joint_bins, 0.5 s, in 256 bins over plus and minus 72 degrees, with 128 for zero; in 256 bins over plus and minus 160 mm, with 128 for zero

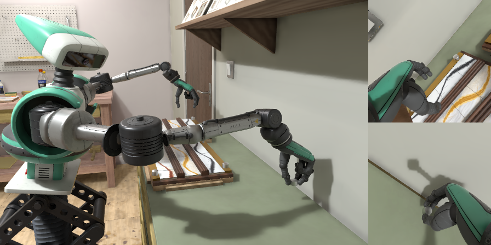R joints 98 45 -84 59 76 -57 17, 717 -345 83, 0 0 -100, 100 -1 0, 15, tips 15 31 124, 24 61 125, 7 62 125, -10 40 61, -21 39 55. L joints 112 75 -89 90 95 -66 -4, 571 396 171, 0 1 -100, -95 32 0, 65, tips 15 -7 124, 24 -87 125, 6 -87 125, -10 -40 66, -21 -40 59. Torso joints 203. Base. Camera 247 -1042 463, 20 95 -25, 98 -21 -2

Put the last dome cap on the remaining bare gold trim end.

135 125 121 158 115 119 165 0 128 132 127 128 126 128 127 126 128 128 129 125 127 129 126 128 128 128 128 128 128 128 174 128 128 128 128 128 128 128 128 128 128 128 128 128 128 128 128 128 128 128
